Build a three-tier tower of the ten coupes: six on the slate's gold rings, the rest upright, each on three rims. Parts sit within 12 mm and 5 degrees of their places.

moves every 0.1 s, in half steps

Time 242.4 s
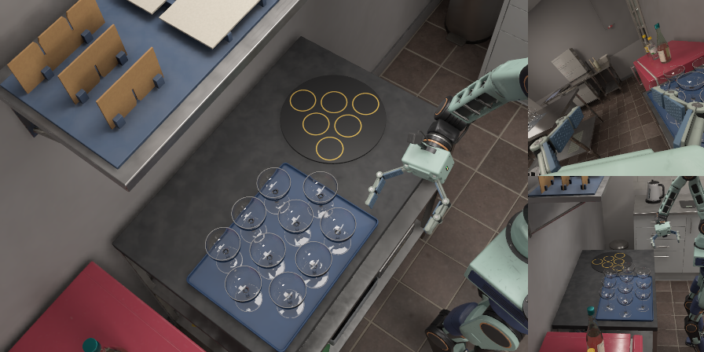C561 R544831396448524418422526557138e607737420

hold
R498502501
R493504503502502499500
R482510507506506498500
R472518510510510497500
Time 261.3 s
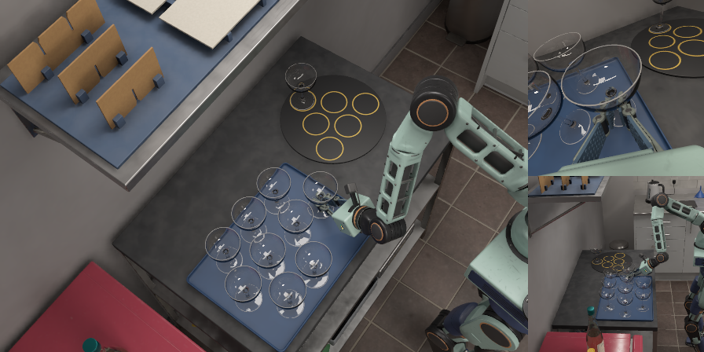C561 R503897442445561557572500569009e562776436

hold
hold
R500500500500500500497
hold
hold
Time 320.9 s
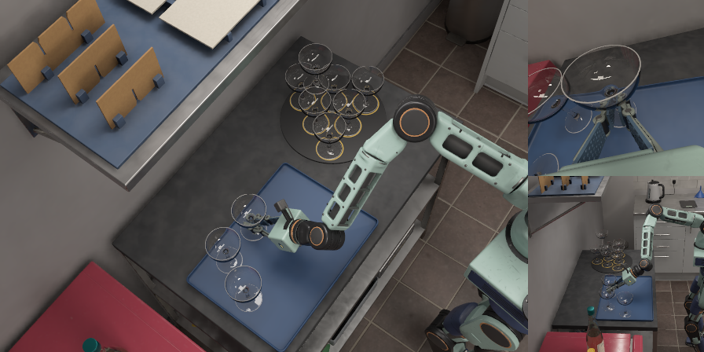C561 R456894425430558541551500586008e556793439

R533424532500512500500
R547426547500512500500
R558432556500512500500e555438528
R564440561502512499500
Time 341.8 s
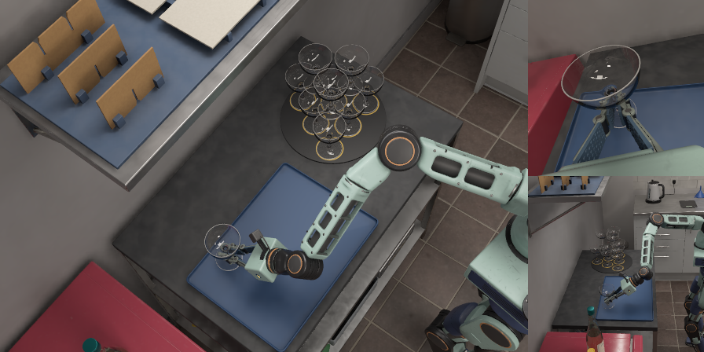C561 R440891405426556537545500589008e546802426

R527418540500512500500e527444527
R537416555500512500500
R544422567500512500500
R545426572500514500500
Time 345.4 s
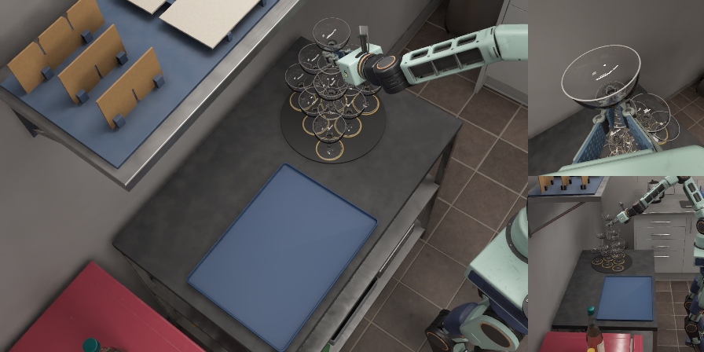C561 R514830516456557570584500554008e621750449

R506520508
R504516505
R501510502
R500506500
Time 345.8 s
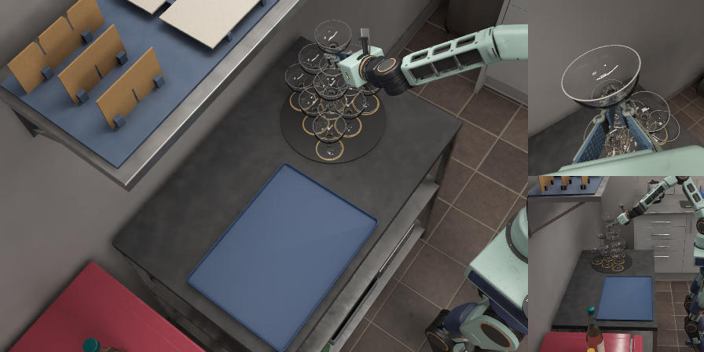C561 R515833517456557570584500554008e621751451

hold
hold
R500502500500500500511
hold
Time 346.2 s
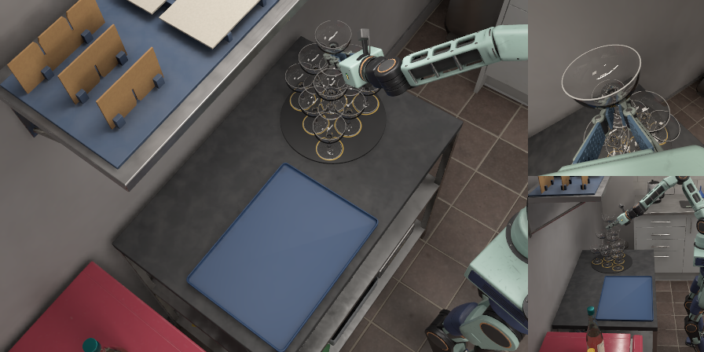C561 R515833516456556570584500554015e621751451

hold
hold
R503498495500500500521
R510496484
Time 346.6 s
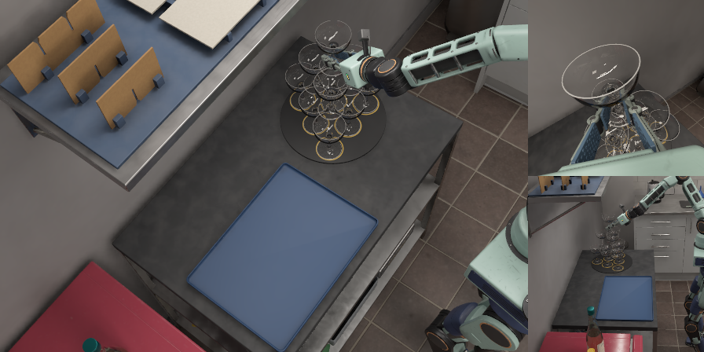C561 R515833516456556570584500554030e621751451

R523490464e518480478
R535486444
R548480428500500500515
R553474419
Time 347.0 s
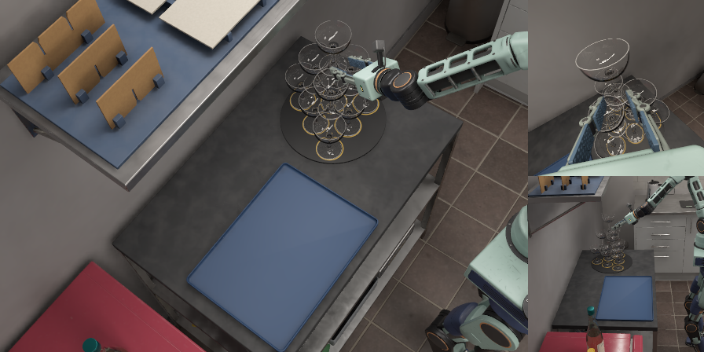C561 R524829502455556570584500554052e626744441

R553472422500500500524e526446395
R544476434e516454392
R533480451499502498524e505466401
R519488467e498478424
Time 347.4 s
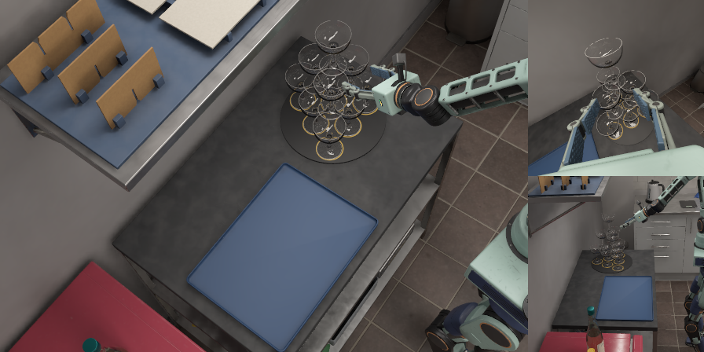C561 R532824489455556570584500554081e631734419

R509496483499500498500e495488455
hold
hold
hold
R500498500
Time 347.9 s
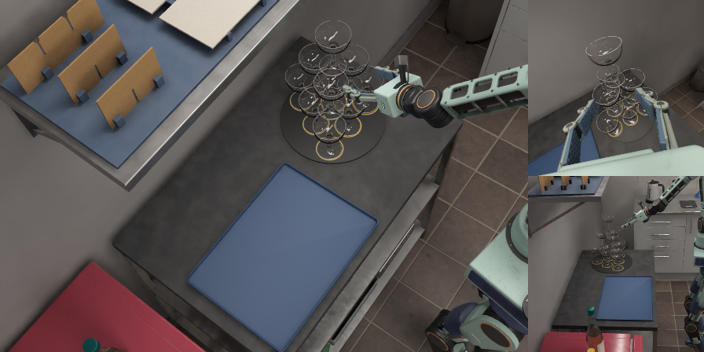C561 R533824488455556570584500554085e630732413

hold
hold
hold
hold
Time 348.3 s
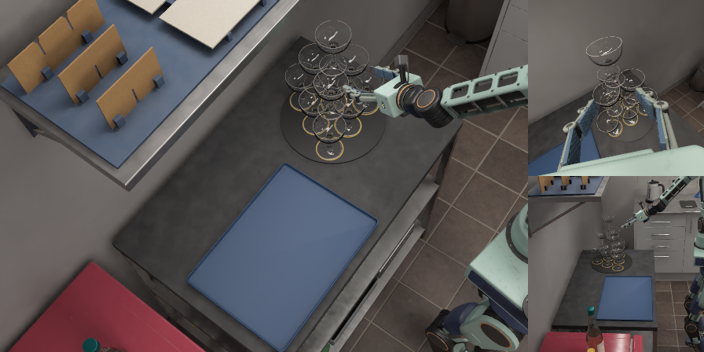C561 R533823488455556570584500554085e630732413

hold
hold
hold
hold
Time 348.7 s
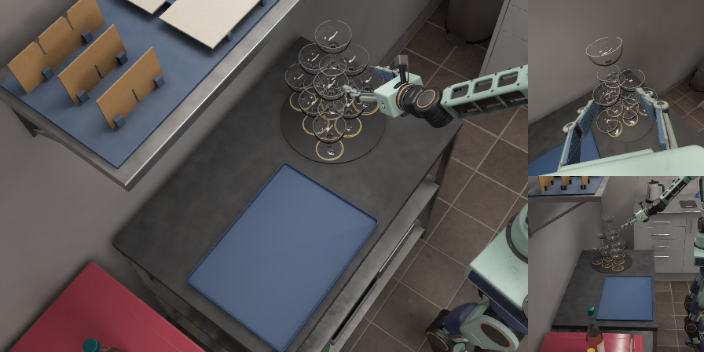C561 R533823488455556570584500554085e630732413

done
